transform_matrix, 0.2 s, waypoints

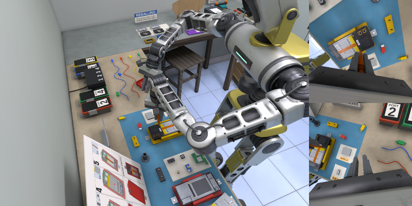R 434 -245 910, 39 31 -87, 63 -78 0, 14. L 402 -60 889, 0 0 -100, 86 -51 0, 14. Base. Camera 523 553 1615, -12 -69 -71, -98 20 -3
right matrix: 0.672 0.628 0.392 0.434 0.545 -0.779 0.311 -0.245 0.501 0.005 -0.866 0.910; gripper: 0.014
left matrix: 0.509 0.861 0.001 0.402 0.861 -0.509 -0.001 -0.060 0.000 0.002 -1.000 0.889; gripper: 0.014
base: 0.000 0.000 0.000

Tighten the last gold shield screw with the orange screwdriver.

right matrix: 0.673 0.627 0.392 0.434 0.545 -0.779 0.311 -0.245 0.501 0.004 -0.866 0.909
left matrix: 0.508 0.861 0.001 0.402 0.861 -0.508 -0.002 -0.060 -0.001 0.002 -1.000 0.887; gripper: 0.000
